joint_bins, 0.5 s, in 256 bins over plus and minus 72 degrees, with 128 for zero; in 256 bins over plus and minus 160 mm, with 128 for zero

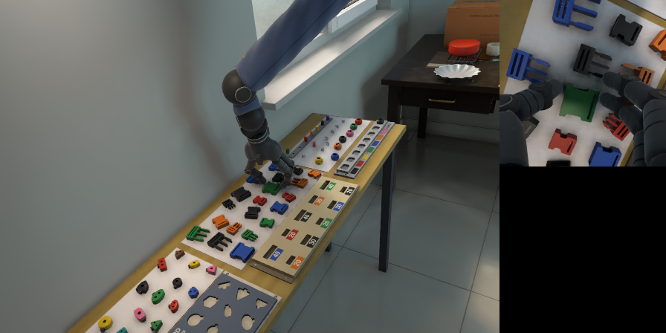R joints 87 30 -129 73 -60 -3 -60, 859 -409 28, 2 -26 -96, -96 -27 6, 50, tips 0 -38 176, 15 34 178, -15 34 178. Torso joints 867. Base. Camera 304 387 691, 53 -66 -53, -83 -54 -16

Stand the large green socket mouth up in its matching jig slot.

127 129 131 127 127 127 127 83 128 128 128 128 128 128 128 128 128 127 128 128 128
